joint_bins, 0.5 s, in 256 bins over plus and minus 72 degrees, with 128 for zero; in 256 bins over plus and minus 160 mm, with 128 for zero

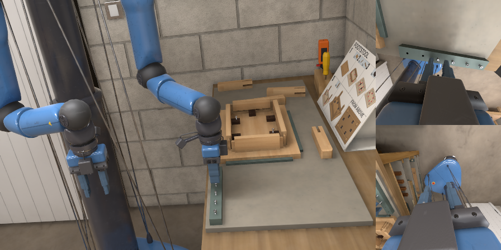R joints -20 -18 124 0 -106 50, 306 -134 167, 0 0 -100, -50 -87 0, 40. L joints -3 -8 100 0 -91 52, 384 200 79, 0 0 -100, 76 -65 0, 25. Torso joints 831. Base. Camera 1193 -375 753, -76 47 -44, 58 80 -13

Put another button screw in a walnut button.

128 128 128 128 128 128 108 128 128 127 128 129 128 67 128 128 128 128
